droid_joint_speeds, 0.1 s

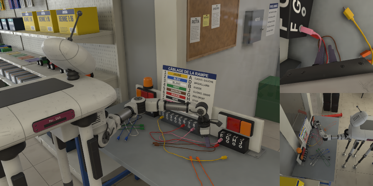R joints -18 92 91 83 -91 -78 -5, 798 -269 29, 10 -17 -98, -87 -49 0, 14. Torso joints 637. Base. Camera -255 -865 800, 63 69 -35, 72 -69 -6

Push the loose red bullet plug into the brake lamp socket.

[-0.01, -0.04, 0.02, -0.01, 0.03, 0.03, 0.02, 0.87, 0.000, 0.000, 0.000, 0.00]
